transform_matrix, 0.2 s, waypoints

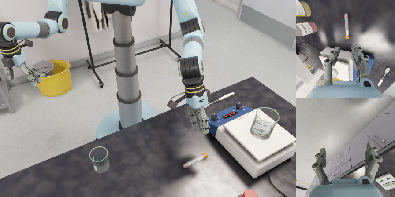R 515 -241 160, 0 0 -100, 0 100 0, 104. L 540 505 122, 26 31 -91, -72 -57 -40, 35. Camera 1155 505 805, -71 -23 -67, -29 96 -2
right matrix: -1.000 0.000 0.000 0.515 0.000 1.000 -0.001 -0.241 0.000 -0.001 -1.000 0.160; gripper: 0.104
left matrix: 0.642 -0.721 0.263 0.540 -0.764 -0.568 0.308 0.505 -0.073 -0.398 -0.914 0.122; gripper: 0.035

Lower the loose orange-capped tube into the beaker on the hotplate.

left matrix: 0.712 -0.645 0.279 0.562 -0.702 -0.646 0.299 0.522 -0.013 -0.409 -0.913 0.042
